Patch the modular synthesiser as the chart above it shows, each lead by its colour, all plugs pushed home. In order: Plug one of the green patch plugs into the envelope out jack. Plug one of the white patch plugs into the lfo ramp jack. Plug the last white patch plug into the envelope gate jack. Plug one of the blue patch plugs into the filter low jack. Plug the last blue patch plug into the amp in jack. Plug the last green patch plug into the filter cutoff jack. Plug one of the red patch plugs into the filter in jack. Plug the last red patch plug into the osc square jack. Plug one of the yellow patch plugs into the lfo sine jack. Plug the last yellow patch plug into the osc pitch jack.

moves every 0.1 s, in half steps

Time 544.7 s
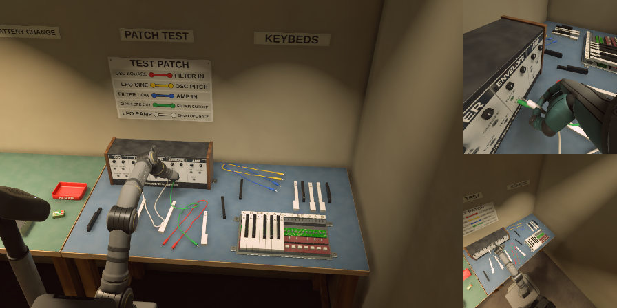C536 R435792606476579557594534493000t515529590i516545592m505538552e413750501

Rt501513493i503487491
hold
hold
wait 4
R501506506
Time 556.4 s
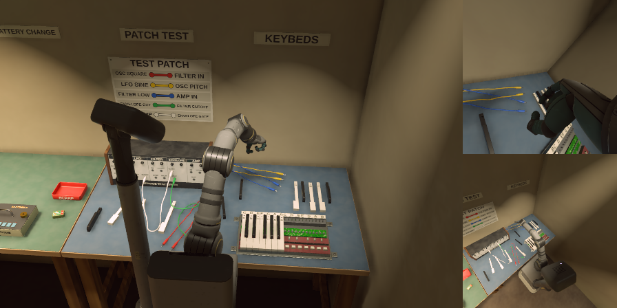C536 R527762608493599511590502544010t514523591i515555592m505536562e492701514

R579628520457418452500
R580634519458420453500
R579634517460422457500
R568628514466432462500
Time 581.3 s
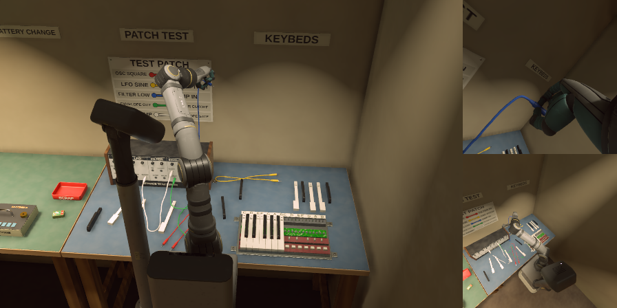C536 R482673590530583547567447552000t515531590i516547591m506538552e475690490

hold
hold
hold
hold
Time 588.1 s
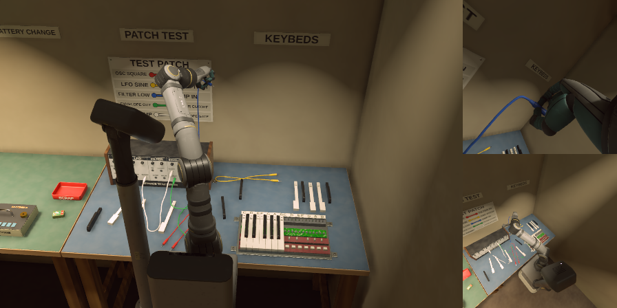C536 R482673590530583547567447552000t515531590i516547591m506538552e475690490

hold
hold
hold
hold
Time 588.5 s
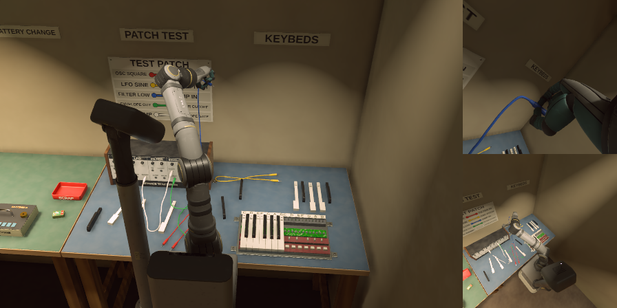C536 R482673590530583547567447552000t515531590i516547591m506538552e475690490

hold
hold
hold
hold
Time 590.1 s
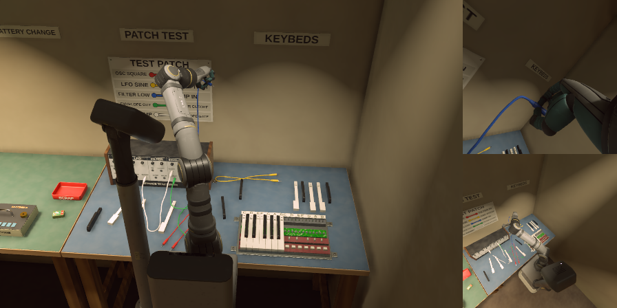C536 R482673590530583547567447552000t515531590i516547591m506538552e475690490

Ri503488492
hold
hold
hold
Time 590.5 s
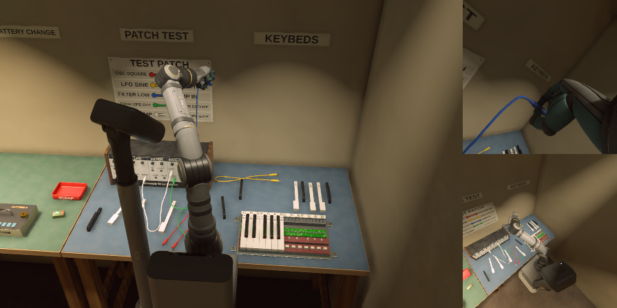C536 R482673590530583547567447552000t515531590i516547591m506538552e475690490

hold
hold
hold
hold
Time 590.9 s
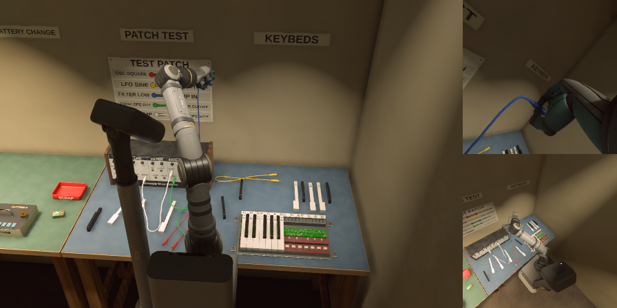C536 R482673590530583547567447552000t515531590i516547591m506538552e475690490

hold
hold
hold
hold
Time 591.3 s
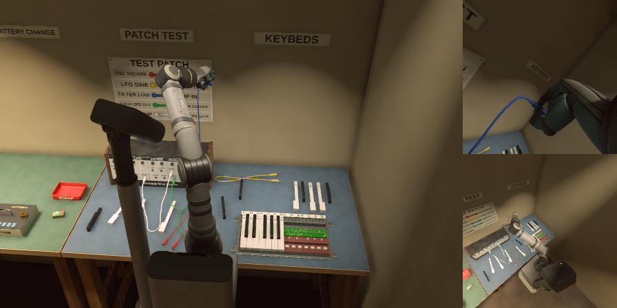C536 R482673590530583547567447552000t515531590i516547591m506538552e475690490

hold
hold
hold
hold
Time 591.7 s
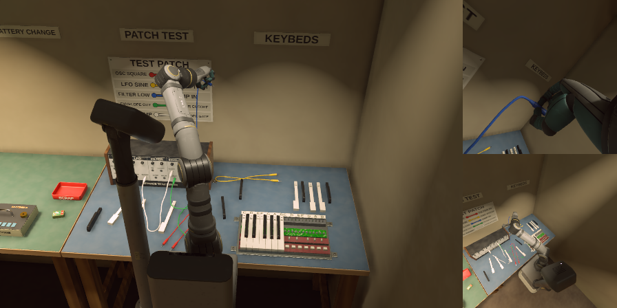C536 R482673590530583547567447552000t515531590i516547591m506538552e475690490

hold
hold
hold
hold
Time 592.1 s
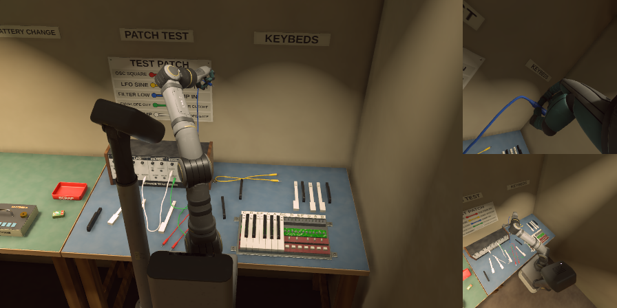C536 R482673590530583547567447552000t515531590i516547591m506538552e475690490

hold
hold
hold
hold
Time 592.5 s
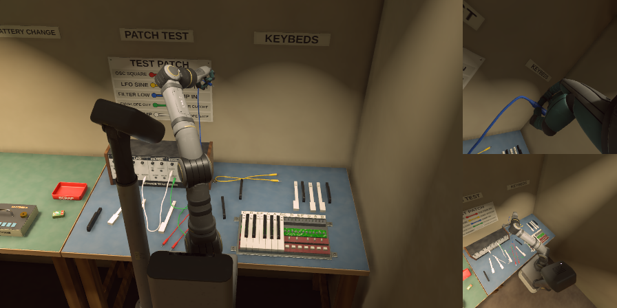C536 R482673590530583547567447552000t515531590i516547591m506538552e475690490

hold
hold
hold
hold
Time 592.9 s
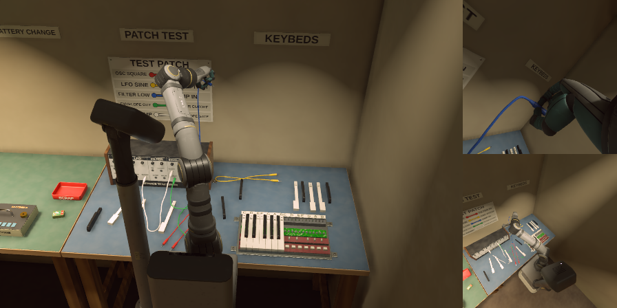C536 R482673590530583547567447552000t515531590i516547591m506538552e475690490

hold
hold
hold
hold
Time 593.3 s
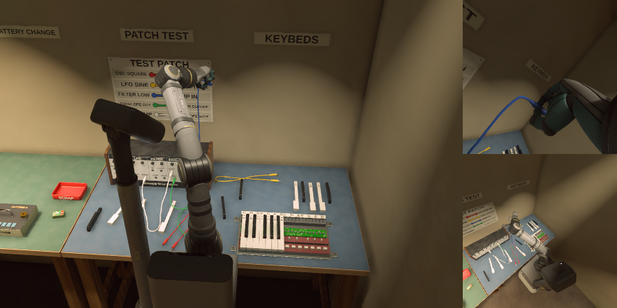C536 R482673590530583547567447552000t515531590i516547591m506538552e475690490

hold
hold
hold
hold
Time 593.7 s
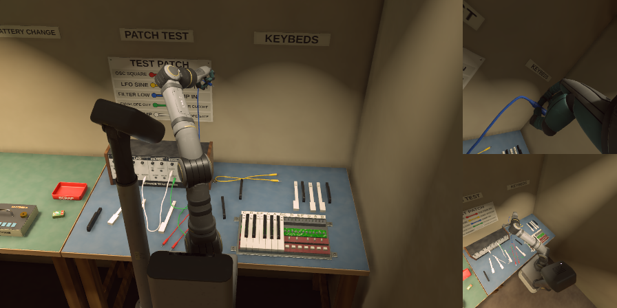C536 R482673590530583547567447552000t515531590i516547591m506538552e475690490

hold
hold
hold
hold
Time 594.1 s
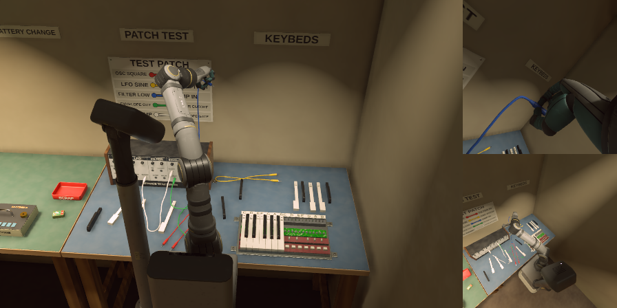C536 R482673590530583547567447552000t515531590i516547591m506538552e475690490

hold
hold
hold
hold
hold
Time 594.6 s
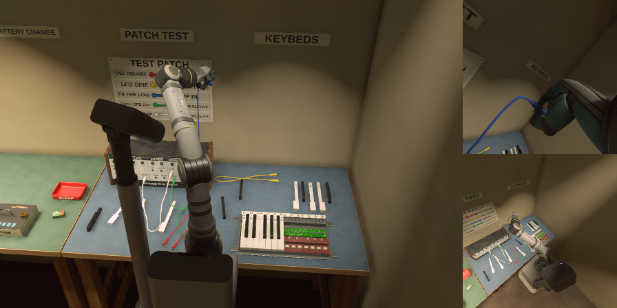C536 R482673590530583547567447552000t515531590i516547591m506538552e475690490

hold
hold
hold
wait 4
R499500507
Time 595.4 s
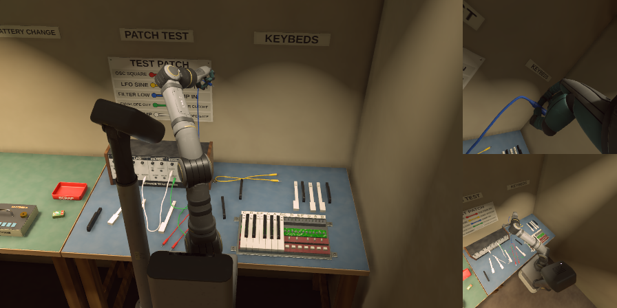C536 R482673590530583547567447552000t515531590i516547591m506538552e475690490

R497504513
R495506522
R495508525
R497508526
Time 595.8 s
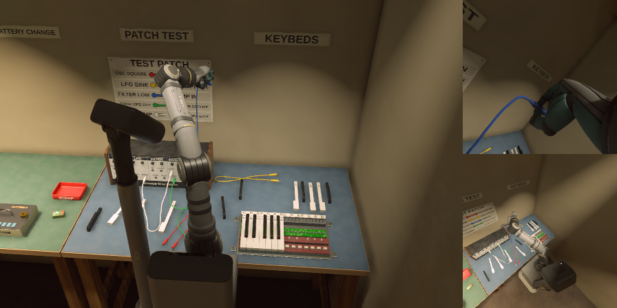C536 R481674592530583547567447552000t515531590i516547591m506538552e475691493

R498506524
R501506521
R500502516498498496500
R501504508490488487500
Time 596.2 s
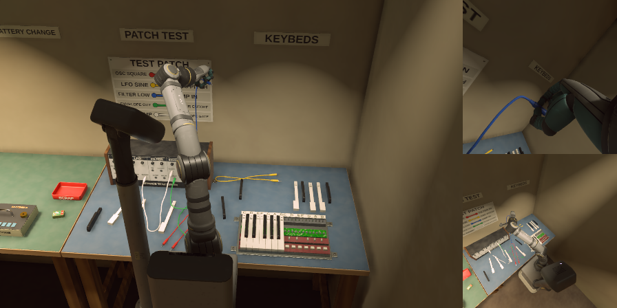C536 R480675595530583547567447552000t515531590i516547591m506538552e474692496

R500506500480474476500
R502508494471458466500
R503512490462446459500
R502512488457436458500
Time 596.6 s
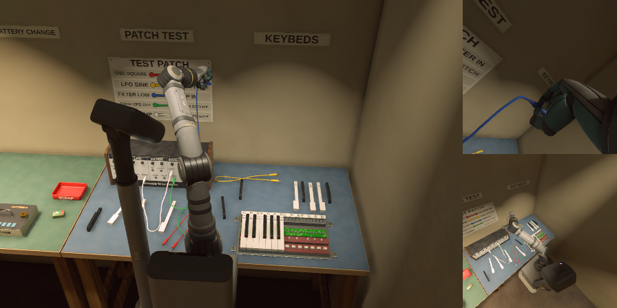C536 R480676595536584541546446571000t515531590i516547591m506538552e475691492

R502514488454430458500
R503514487455426463500t503514493i503486491
R504516485454424468500t504516490i504484488
R507518482455422473500t504519488i505482486
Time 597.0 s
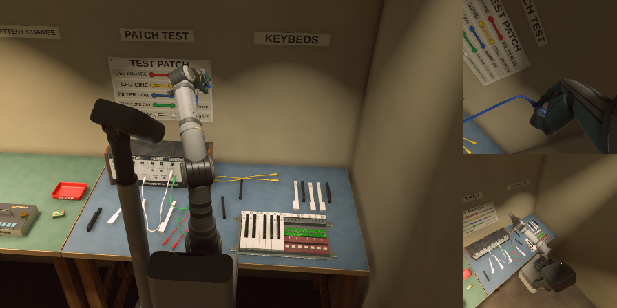C536 R481679593540585534502462592000t515531590i516547591m506538552e478690487

R506520479455418476500t504522485i505480483
R508528468455416482500t504524483i506478481
R508540458457414486500t504525480i506476477
R505562450462412490500
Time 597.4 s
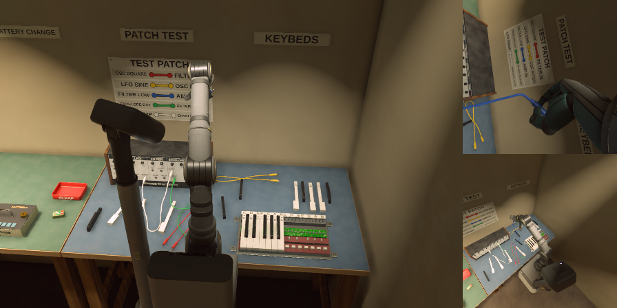C536 R482684588535589530456488589000t516532589i516547591m506538552e479690489

R498584452469410493500
R480602474483408496500t504525481
R463610501494406498500
R449614528504408498500
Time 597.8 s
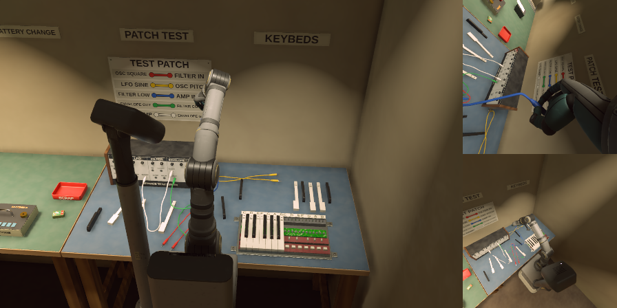C536 R479699582523591533417500556000t516532590i516547591m506538552e481690486

R442616543510412498500
R443620551511426499500
R443622554511442499500t504523482i506477479
R449626557507464501500t503521485i505478482
